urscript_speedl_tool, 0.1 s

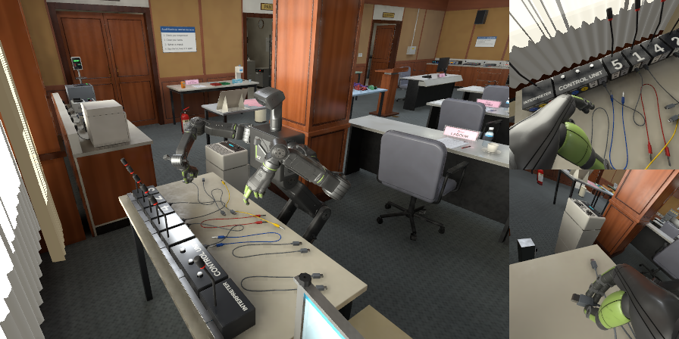R -396 766 1573, -13 98 14, 44 -7 90, 9, tips 15 35 124, 24 59 126, 7 58 125, -10 42 56, -22 42 51. L 10 563 1046, 7 87 48, 77 -36 54, 96, tips 15 12 123, 23 -106 124, 6 -106 125, -10 -40 66, -21 -39 60. Base. Camera 1642, 0 40 91, 100 0 0

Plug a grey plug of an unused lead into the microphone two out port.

speedl(in_tool([-0.036, -0.141, -0.004, 0.15, 0.12, -1.24]), a=5) # right
rq_move(255) # right
set_thumb([0.000, 0.000, 0.000]) # right
set_index([0.000, 0.000, 0.000]) # right
set_middle([0.000, 0.000, 0.000]) # right
set_ring([0.000, 0.000, 0.000]) # right
set_little([0.000, 0.000, 0.000]) # right
speedl(in_tool([-0.003, 0.000, 0.000, 0.00, 0.00, 0.00]), a=5) # left
rq_move(0) # left
set_thumb([0.000, 0.000, 0.000]) # left
set_index([0.000, 0.000, 0.000]) # left
set_middle([0.000, 0.000, 0.000]) # left
set_ring([0.000, 0.000, 0.000]) # left
set_little([0.000, 0.000, 0.000]) # left
set_base([0.000, 0.000, 0.00])
